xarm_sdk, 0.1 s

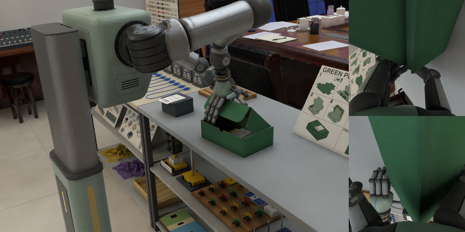R 535 6 128, 23 8 -97, -97 -4 -23, 126, tips 0 -102 125, 23 101 129, 0 102 129, -23 102 129. L 647 49 48, 9 -77 -63, 6 64 -77, 0, tips 0 8 145, 23 0 145, 0 -6 147, -23 -4 146. Base. Camera -419 -1166 738, 47 79 -38, 84 -53 -7
right.set_servo_cartesian([534.6, 5.7, 128.1, -166.7, 4.0, -86.7])
right.set_gripper_position(850)
right.move_thumb(0.0, -102.1, 124.9)
right.move_index(23.0, 100.9, 129.5)
right.move_middle(0.0, 102.1, 128.6)
right.move_ring(-23.0, 101.5, 129.1)
left.set_servo_cartesian([646.7, 48.9, 47.9, -129.5, 5.9, -177.9])
left.set_gripper_position(0)
left.move_thumb(0.0, 8.3, 144.7)
left.move_index(23.0, -0.5, 145.3)
left.move_middle(0.0, -6.2, 147.3)
left.move_ring(-23.0, -3.6, 145.8)
base.move(0.0, 0.0, 0.0)

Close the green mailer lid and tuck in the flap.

right.set_servo_cartesian([543.1, 6.0, 124.4, -163.7, 4.1, -86.4])
right.move_thumb(0.0, -103.0, 125.2)
right.move_index(23.0, 101.5, 128.8)
right.move_middle(0.0, 102.3, 128.5)
right.move_ring(-23.0, 102.3, 128.3)
left.set_servo_cartesian([644.8, 47.6, 47.1, -129.6, 6.2, -177.9])
left.move_thumb(0.0, 6.2, 143.7)
left.move_index(23.0, -2.6, 145.2)
left.move_middle(0.0, -2.9, 146.2)
left.move_ring(-23.0, -3.4, 145.8)
base.move(0.0, -0.1, 0.0)
